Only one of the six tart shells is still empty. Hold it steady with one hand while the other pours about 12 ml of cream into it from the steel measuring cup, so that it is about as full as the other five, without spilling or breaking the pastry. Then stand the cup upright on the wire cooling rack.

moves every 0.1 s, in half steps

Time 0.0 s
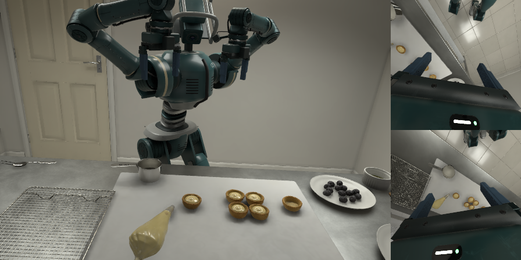C521 R475542468499600500570500571110e409510494 L538549508500600500570500571110e579507570

hold
R500504500 L500504500
R500516500e500516500 L500516500e500516500
R500532500e500534500 L500532500e500534500
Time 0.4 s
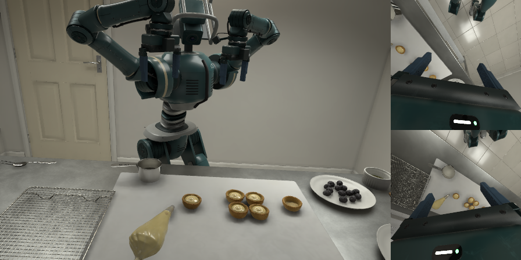C521 R475545468499600500570500571110e409511494 L538552508500600499570500571110e579508570

R500546500e500546500 L500546500e500546500
R500554500e497550498 L500554500e503548500
R500554500e497548498 L500554500e503548500
R500546500e500544500 L500546500e500544500
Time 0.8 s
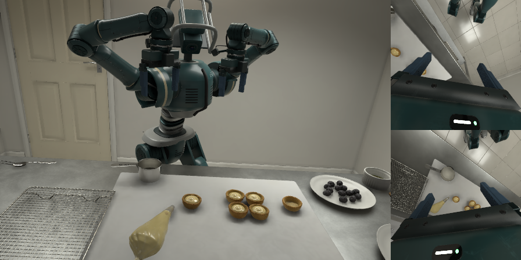C521 R475555468499600501570500571110e409521494 L538562508500600500570500571110e579518570

R500544500e500544500 L500544500e500544500
R500542500e500544500 L500542500e500544500
R500540500e500542500 L500540500e500542500
R500536500e502540501 L500536500e497540500
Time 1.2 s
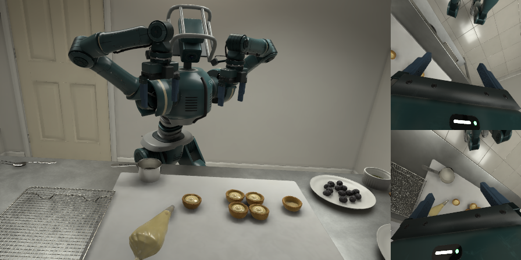C521 R475565468499600500570500571110e409530494 L538572508500600500570500571110e579527570

R500528500e503534505 L500528500e494536501
hold
hold
hold
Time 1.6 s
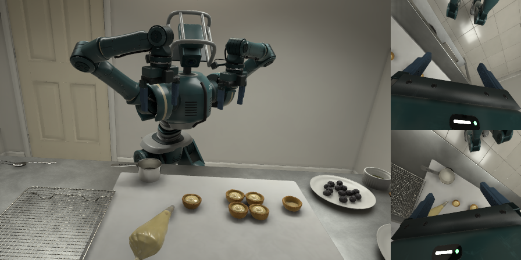C521 R475567468499600500570500571110e409535494 L538574508500600499570500571110e578532570

hold
hold
R497508498502508497500 L505506491497492500462
R494516495507516495500 L510510480493482499500
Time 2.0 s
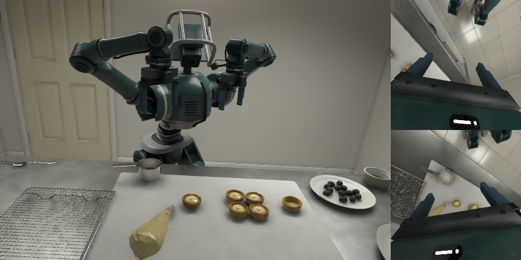C521 R475568468501600502573498568110e409535494 L539575507500600498567502574099e578532570

R490528490513532490500 L518520464484466500500
R487538487518544486500 L528526448479452501500
R484544485524554486500 L534532437474442505500
R481546482527556488500e471544498 L533532432472438506500
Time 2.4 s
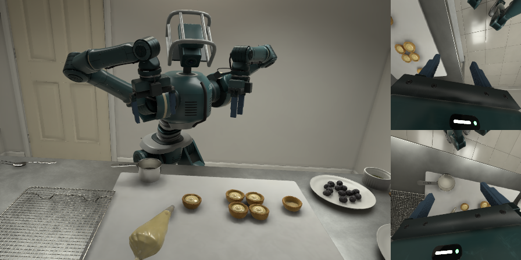C521 R472576465512598514590483540110e404543492 L544580496501598483537516591072e580533571

R482548481529558489500e472538503 L536534432471436511500
R482548481530556491500e475532506 L536534432469436514500
R482548481533554493500e480524510 L536534432469438517500
R481546482534554496500 L536532432470440519500
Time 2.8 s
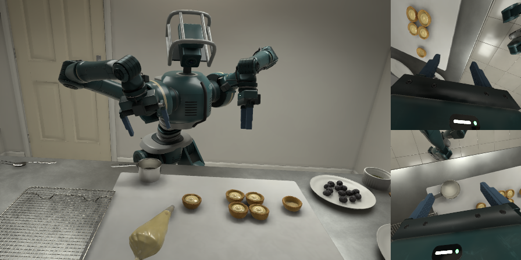C521 R469585461525593526596473502110e398550493 L551586483503594465497535594072e581534570

R481546482537554498500 L536532432469440524500e501508493
R481546482538552500500 L536530432467442525500
R481548482542550502500 L536530432468444528500
R480546480542548505500 L536532432468446531500
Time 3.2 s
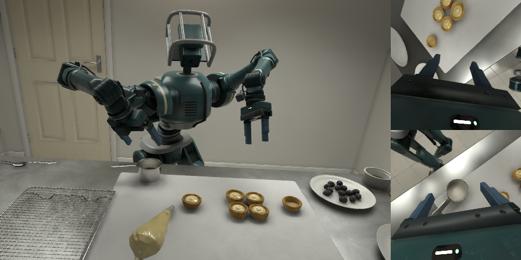C521 R465594458539583539589478459110e397552495 L558593468505585447453549573072e581537567

R482544481542544505500 L535532433467448535500
R482540484539538505500 L535530433468448538500
R486530489529528505500 L535530433469450539500
R492518494519518505500 L536530432468454541500
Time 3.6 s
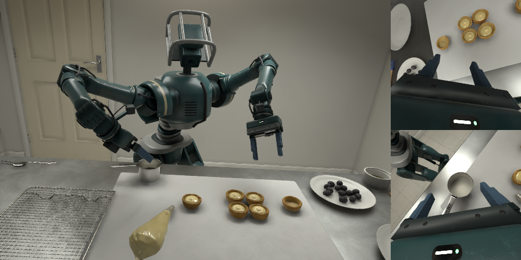C521 R461603454549572550573498431110e398553492 L567600452507571430415541534072e580541562

R497508498509508502500 L535528433466456544500
L533528435466458547500e490536467
L531526438469462547500e506558469
Re503494500 L530526442471468543500e521576473
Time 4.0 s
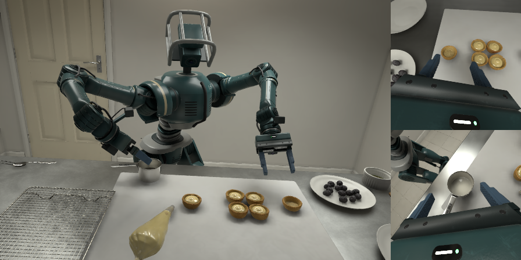C521 R461604454550571550571500430110e398554492 L573606439507555417401514501072e579550556

R501500498500500500500 L524518456477476533500e516564482
L517510472486484522500
L507504488491492511500
hold
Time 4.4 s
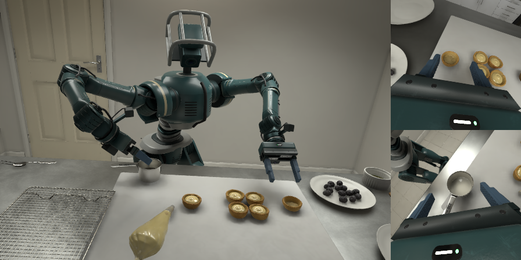C521 R461603454550571550571500430110e398553492 L576608434508549413400500491072e581560553

L503500500500500500500
hold
hold
hold
R503504502 L501502496
